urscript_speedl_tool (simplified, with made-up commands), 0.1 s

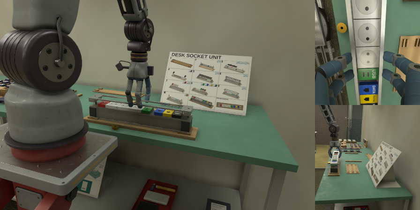R -60 221 739, 1 100 4, 29 -4 96, 50, tips 18 -33 146, 18 34 146, -18 34 146, -18 -33 146. Base. Camera 322, 1 30 95, 100 -4 0

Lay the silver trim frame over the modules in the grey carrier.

speedl(in_tool([-0.003, 0.003, 0.016, 0.00, 0.00, 0.00]), a=5)
rq_move(184)
set_thumb([0.000, 0.000, 0.000])
set_index([0.000, 0.000, 0.000])
set_middle([0.000, 0.000, 0.000])
set_ring([0.000, 0.000, 0.000])
set_base([0.000, 0.000, 0.00])
